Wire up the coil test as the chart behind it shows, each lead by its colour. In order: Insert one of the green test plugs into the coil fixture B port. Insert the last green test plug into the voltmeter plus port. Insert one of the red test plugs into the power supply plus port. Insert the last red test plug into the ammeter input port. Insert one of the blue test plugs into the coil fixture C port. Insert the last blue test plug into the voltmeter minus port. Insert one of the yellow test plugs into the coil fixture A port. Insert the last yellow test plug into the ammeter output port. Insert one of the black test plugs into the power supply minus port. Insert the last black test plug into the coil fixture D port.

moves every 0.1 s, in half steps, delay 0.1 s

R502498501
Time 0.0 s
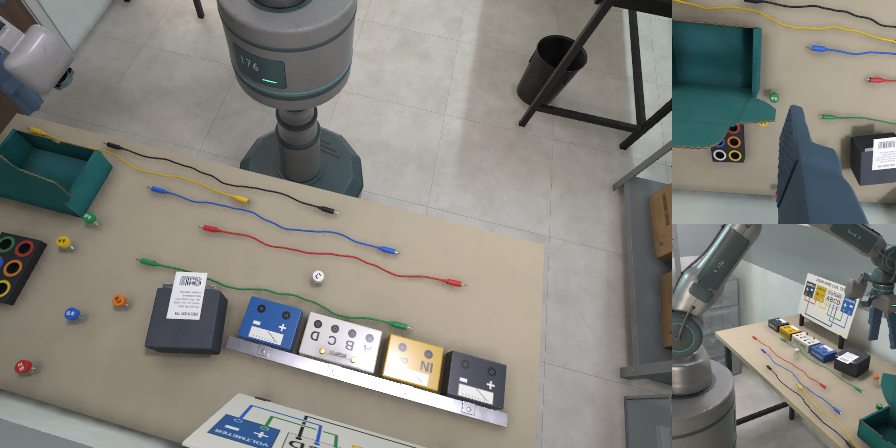C565 R388630362501600501589500455090e442528432

B501504500
B504513500
B508526500
B513538500
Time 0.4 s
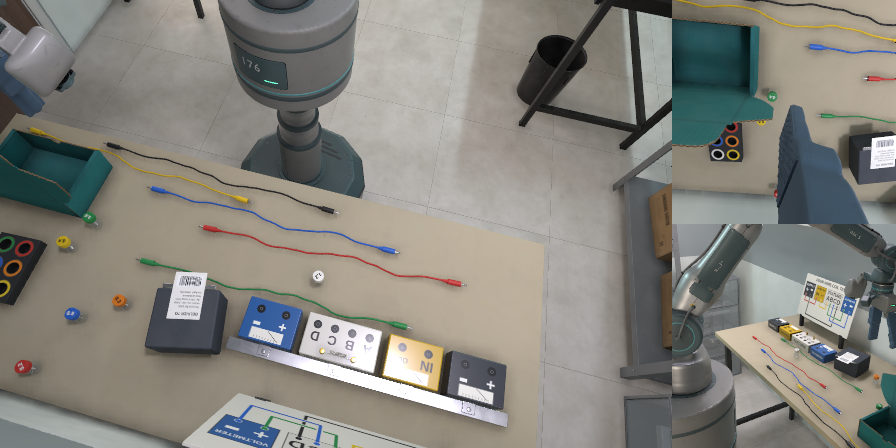C565 R389630360501600500589499455090e443528430

B516549499
B519558499
B520563499
R503496503 B520565500
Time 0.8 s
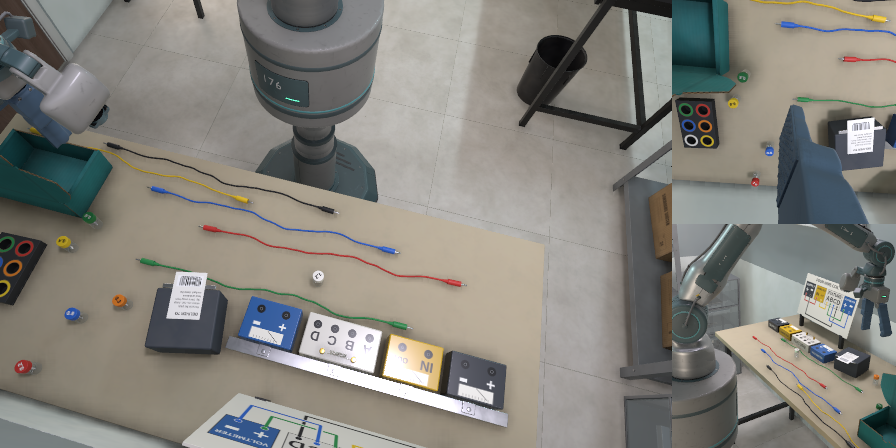C565 R405630345501600501589499455090e457528417

B520563500
B519559500
B517552499
B513543499
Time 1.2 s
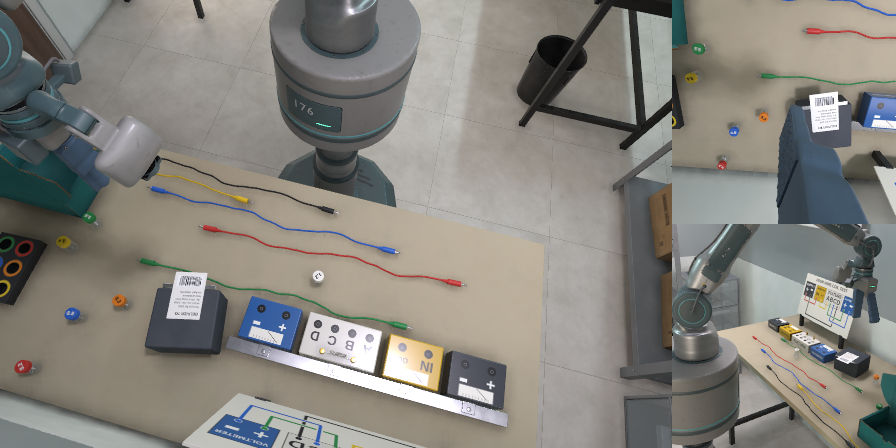C565 R424630326501600501589500455090e475528398

B510531500
B505517500
hold
hold
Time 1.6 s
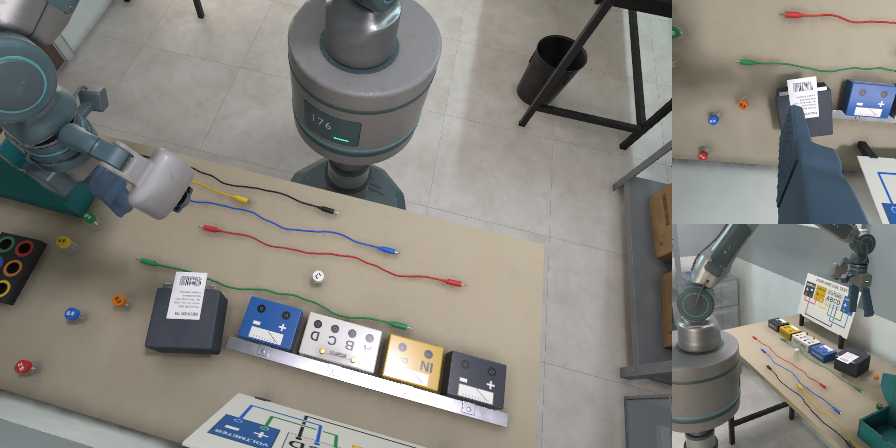C565 R432630318500600501589500455090e486528388

hold
hold
hold
hold
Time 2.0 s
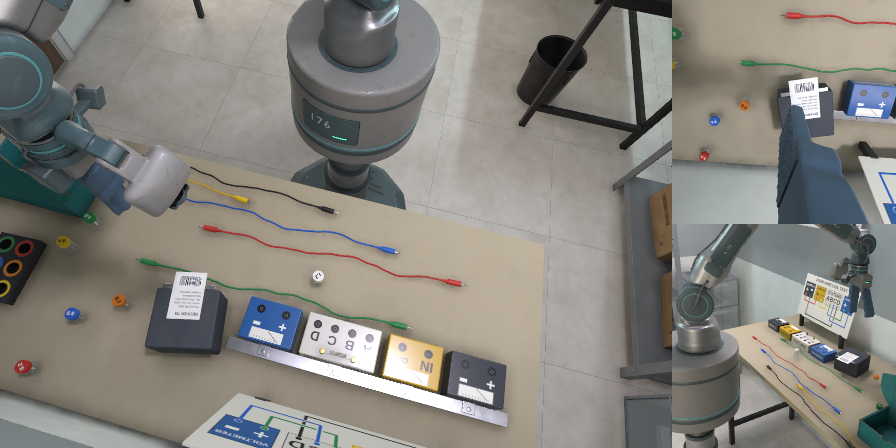C565 R431630319501600501589500455090e486528388

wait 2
R502504501e498510495
R502518501e498524495
R502532501e498540495
R503544503e498548495
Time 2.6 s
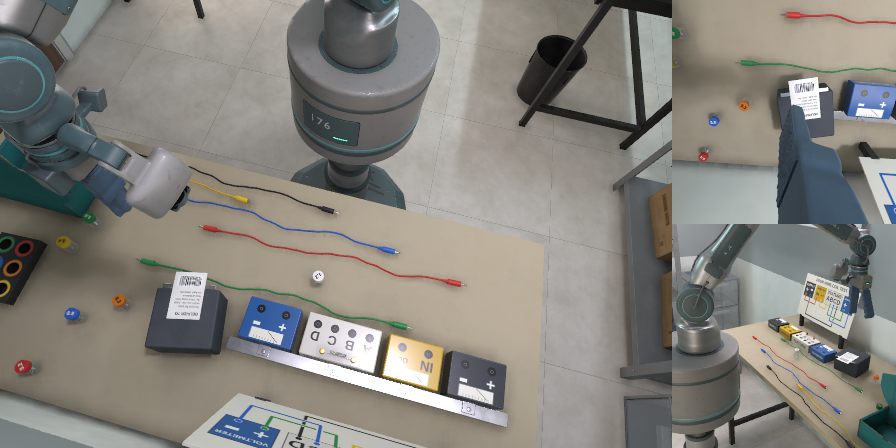C565 R431632319501600501589500455090e485530388

R503554503e496552494
R501554503e496552494
R502546501e496550494
R502540501e498548495
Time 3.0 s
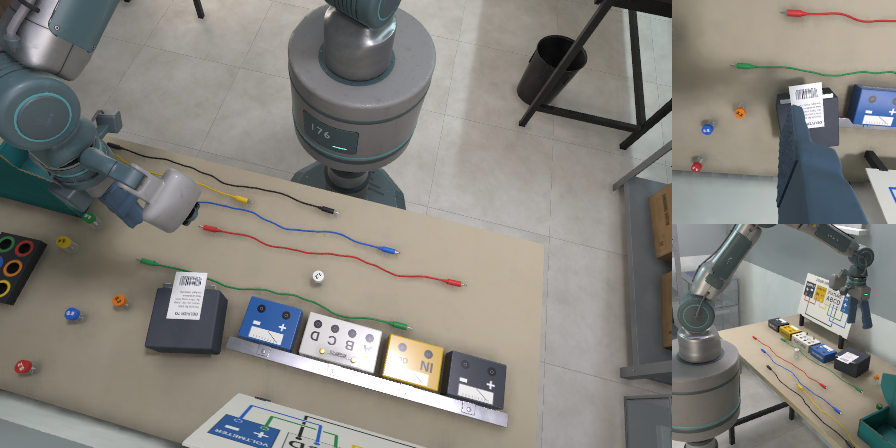C565 R431644319501600501589500455090e485542388

R504540501e497548497
R504544501e498550495
R502542501e497548497
R501542503e497548497
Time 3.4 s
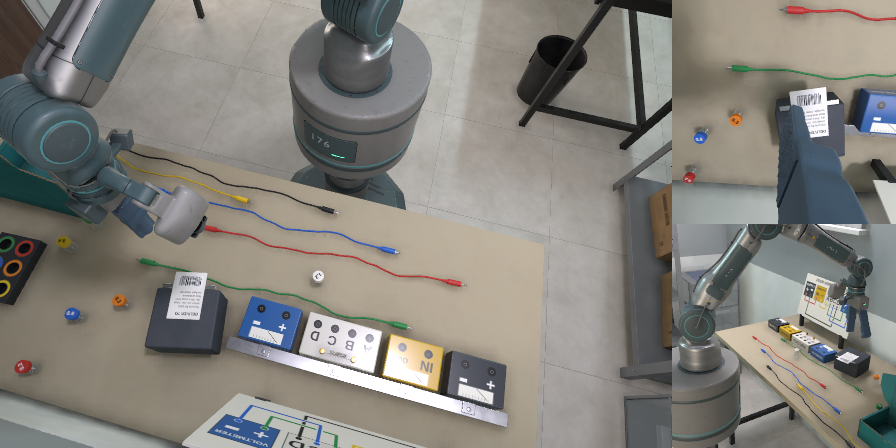C565 R431653319501600501589500455090e485551388

R501542503e497548497
R503542503e497548497
R502538501e499546497
R502528501e501544498
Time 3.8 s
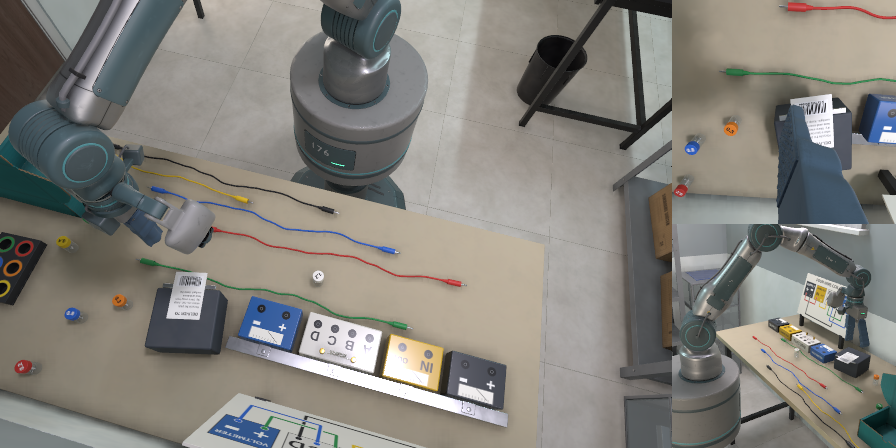C565 R431661319501600501589500455090e485558388

R502514501e501530498
hold
hold
hold
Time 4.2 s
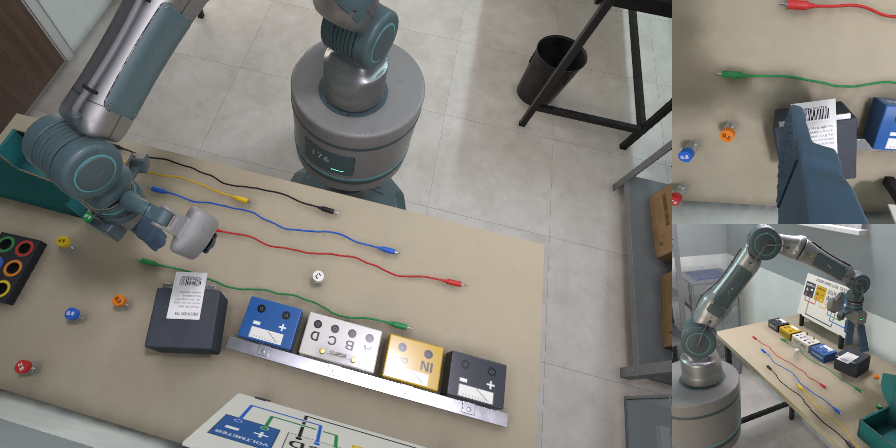C565 R431664319501600501589500455090e486563388

hold
hold
R502490501
R502480501500498500500
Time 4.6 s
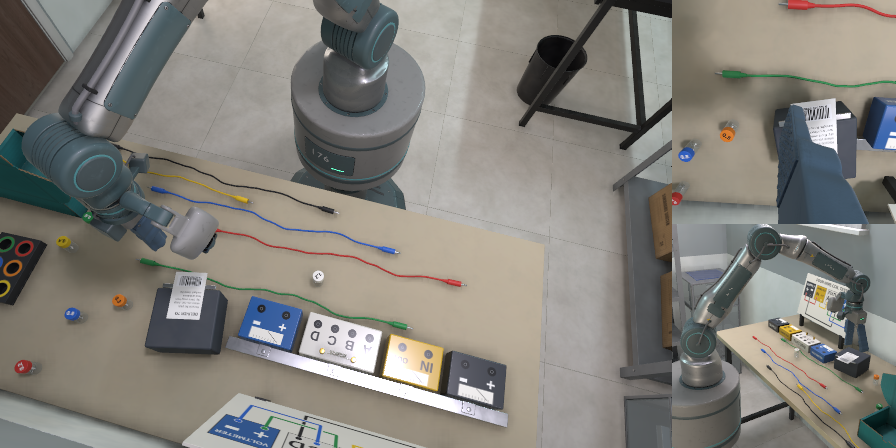C565 R431665319501600501589500455090e486563388

R501462503505492504500
R501452504511484506500
R501444503516474510500
R499444504519468511500
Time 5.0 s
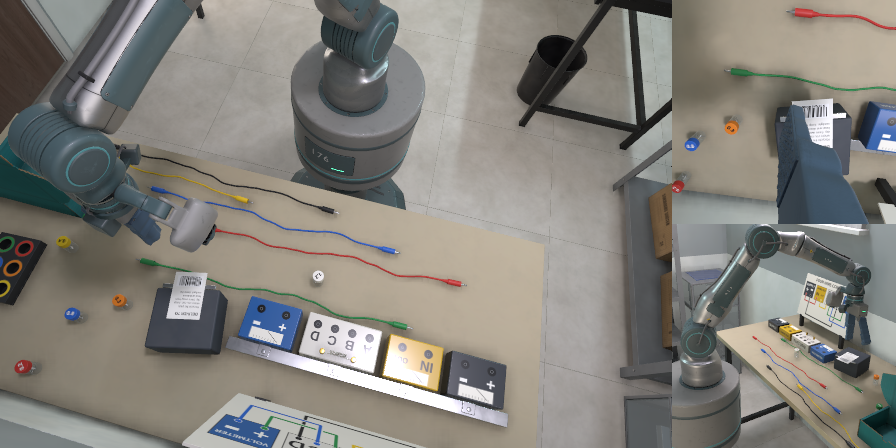C565 R431656319497600506593505464090e488562388

R499442504520466514500
R499442504520466514460
R499442504520468514460
R496444505520468514460
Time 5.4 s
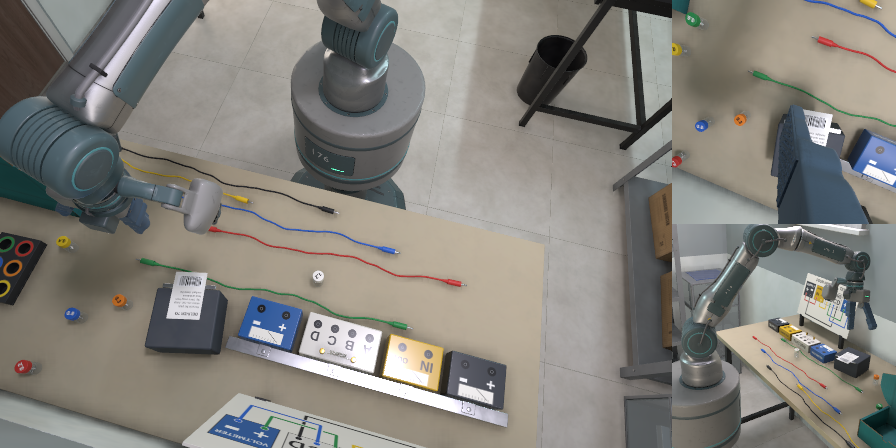C565 R430646320486598516598516486082e490562387

R493444506520466514464
R488448509521466512500
R478476513521468512500
R470510519520468514500
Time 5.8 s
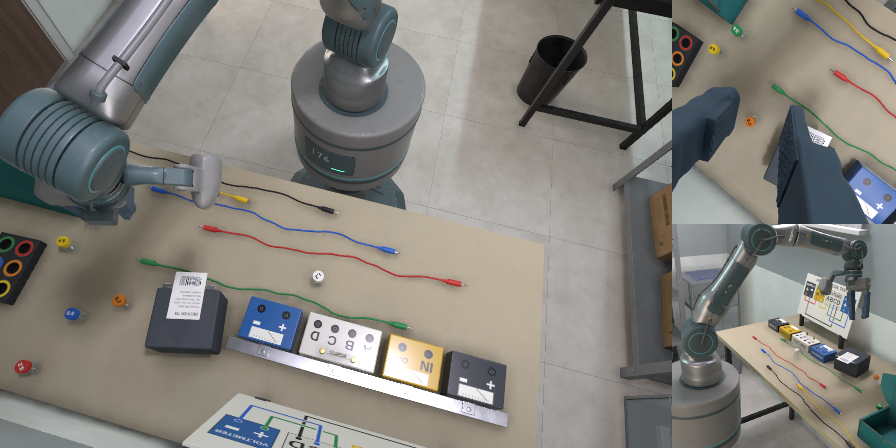C565 R428635321472593525596525512035e494561386

R468534518520466514500
R472540518520466514540
R476544514520466514540
R476544514520466514540
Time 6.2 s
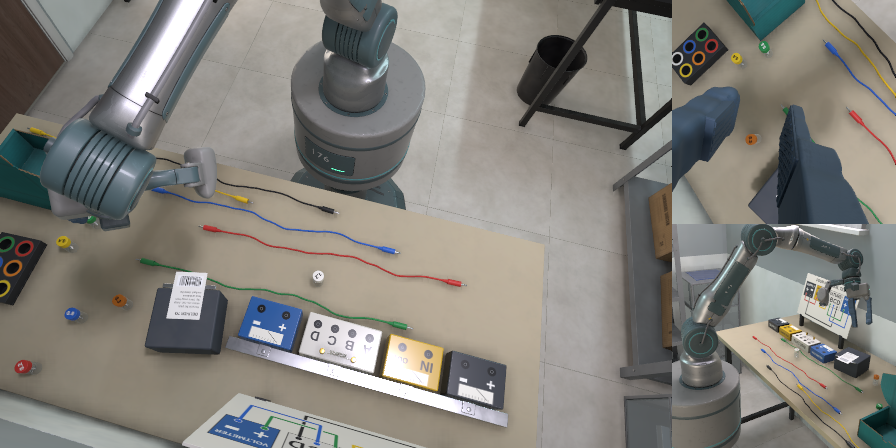C565 R421643324456585530586531541036e494561385

R476544513520468514540
R476544513519468513536
R476546513519466513500
R478544513520466514500
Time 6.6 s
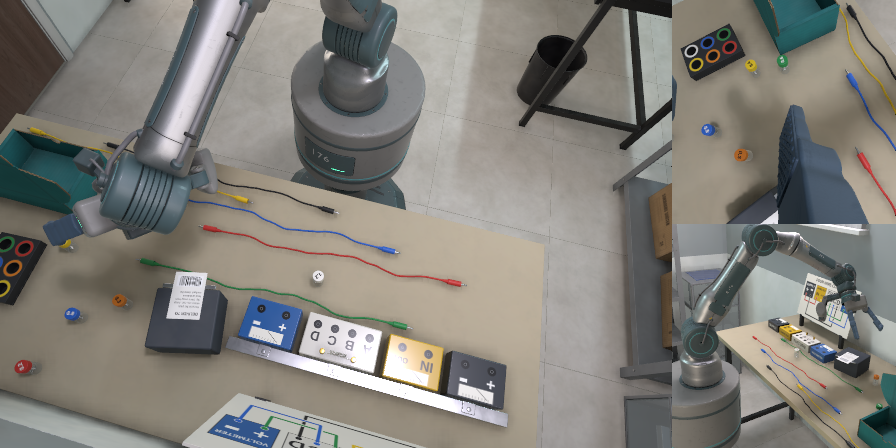C565 R416653326441576529571531564090e495562384

R479544511520466514500
R479546510519468511500
R479546511519468511500
R481546512519466513460
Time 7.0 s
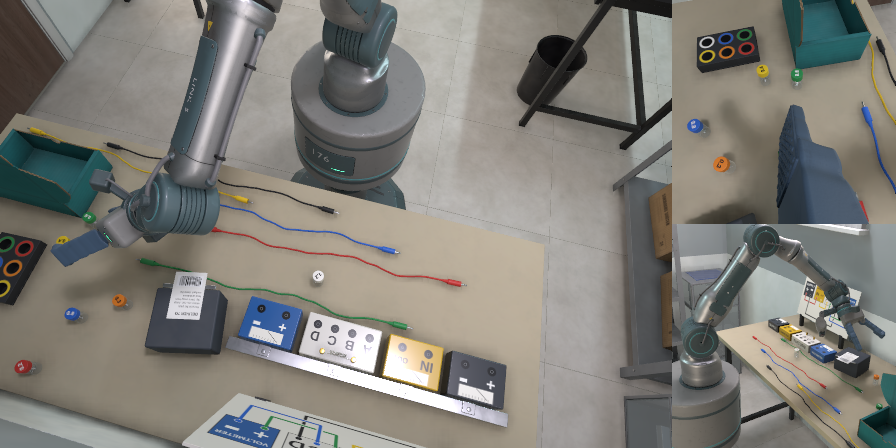C565 R412661328430567524554526580090e494563382

R484546509520466514460
R485548507520466514460
R486548503519468513464
R490548505519468513500
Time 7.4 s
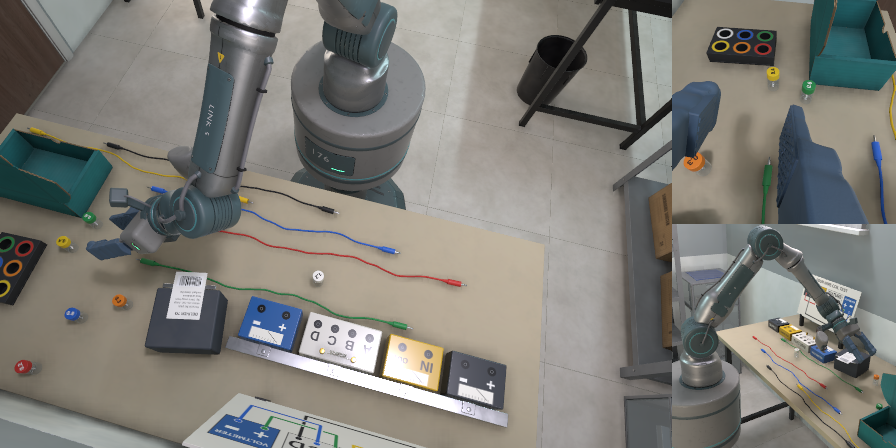C565 R408673329418556514527517595036e492567378

R492548504519466513500
R495550502520466514500
R497552501521466512500
R501552498521466512500
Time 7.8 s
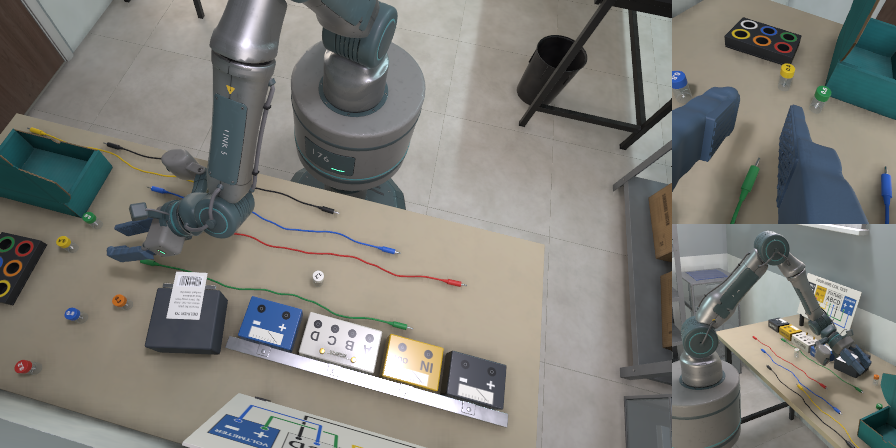C565 R406682330412548503506506600035e489570375

R501550498519466513500
R501548498519468513500
R501544498517472513500
R501536498514478509500
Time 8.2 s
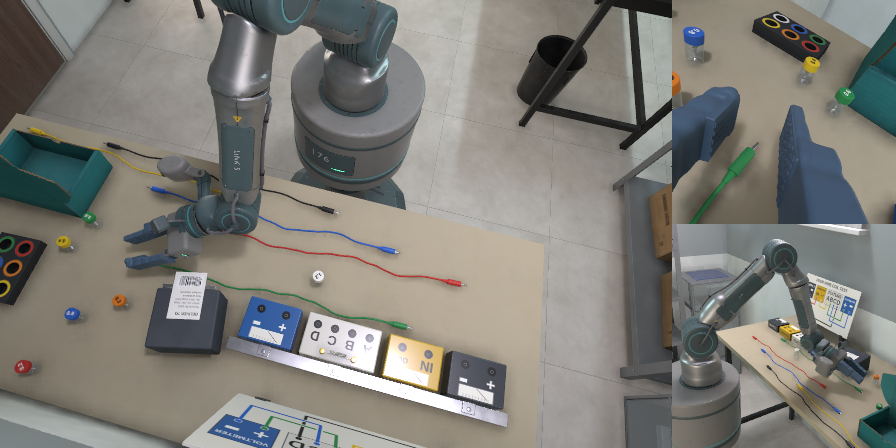C565 R406693329410541488483492598035e484577370

R501524498507486505500
R502514501
R501506503
hold
